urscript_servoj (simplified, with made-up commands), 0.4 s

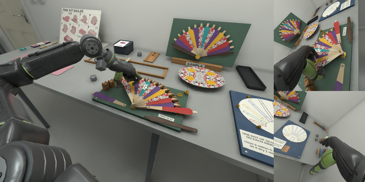R joints 143 63 -97 85 97 -98 22, 440 -385 1163, 0 0 -100, 100 0 0, 96, tips 15 -12 123, 21 106 124, 4 106 125, -13 107 122, -28 104 102. L joints 113 86 -98 115 103 -62 -9, 419 329 917, 5 -3 -100, -79 61 -6, 21, tips 17 -22 107, 17 -72 108, 7 -43 74, -10 -40 66, -21 -39 59. Torso joints 272. Base. Head 35 40. Camera 90 49 1251, 63 44 -64, 58 -82 0
right: servoj([2.4966, 1.0938, -1.6956, 1.4819, 1.6895, -1.7072, 0.3886])
right: rq_move(0)
right: set_thumb([0.015, -0.012, 0.123])
right: set_index([0.021, 0.106, 0.124])
right: set_middle([0.004, 0.106, 0.125])
right: set_ring([-0.013, 0.107, 0.122])
right: set_little([-0.028, 0.104, 0.102])
left: servoj([1.9641, 1.5077, -1.7183, 2.0112, 1.8002, -1.0856, -0.1562])
left: rq_move(199)
left: set_thumb([0.017, -0.022, 0.107])
left: set_index([0.017, -0.072, 0.108])
left: set_middle([0.007, -0.043, 0.074])
left: set_ring([-0.010, -0.040, 0.066])
left: set_little([-0.021, -0.039, 0.059])
set_torso([0.272])
set_base([0.000, 0.000, 0.0000])
set_head([0.6162, 0.6932])

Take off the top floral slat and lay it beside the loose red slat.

left: servoj([1.9628, 1.5045, -1.7175, 2.0138, 1.7987, -1.0852, -0.1528])
left: set_middle([0.007, -0.043, 0.073])
left: set_ring([-0.010, -0.041, 0.066])
set_base([0.000, 0.000, -0.0001])
